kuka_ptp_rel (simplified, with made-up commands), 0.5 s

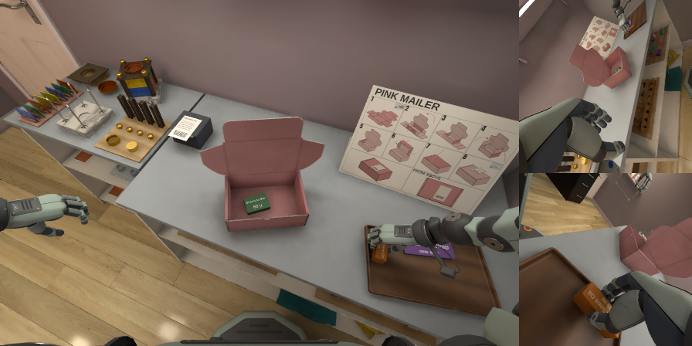R joints 119 50 -15 104 -25 -23 -115, 352 -343 32, -1 0 -100, 32 95 0, 25, tips 13 20 104, 17 58 105, 4 57 105, -11 57 102. L joints 166 34 -55 122 -36 -29 -98, 336 403 224, 9 4 -100, -62 79 -2, 35, tips 13 -16 105, 18 -63 105, 4 -63 105, -11 -63 102. Torso joints 767. Base. Head 0 54. Camera 126 0 711, 58 0 -81, 0 -100 0

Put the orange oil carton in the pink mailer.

R: PTP_REL {A1 9.74, A2 -2.09, A3 -6.11, A4 4.75, A5 0.64, A6 -1.63, A7 1.29}
R: GRIP(10.7)
L: GRIP(34.0)
